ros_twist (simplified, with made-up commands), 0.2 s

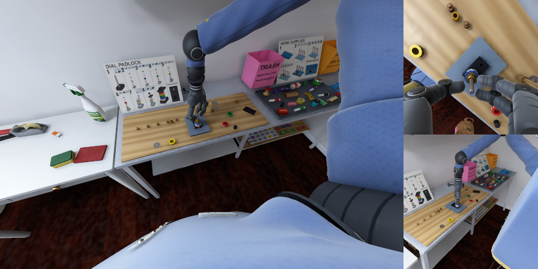R 663 -107 100, -1 1 -100, 72 -70 -1, 21, tips 0 -22 159, 15 21 160, -15 21 160. Base. Camera 130 -20 637, 60 -13 -79, -21 -98 0

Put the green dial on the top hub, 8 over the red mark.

twist: {linear: {x: 0.002, y: -0.020, z: 0.131}, angular: {x: 0.01, y: -0.01, z: -0.04}}
gripper: {position: 0.040}
thumb: {thumb_x: 0.000, thumb_y: -0.040, thumb_z: 0.000}
index: {index_x: 0.000, index_y: 0.044, index_z: 0.000}
middle: {middle_x: 0.000, middle_y: 0.040, middle_z: 0.000}
cmd_vel: {linear: {x: 0.000, y: 0.000}, angular: {z: 0.00}}
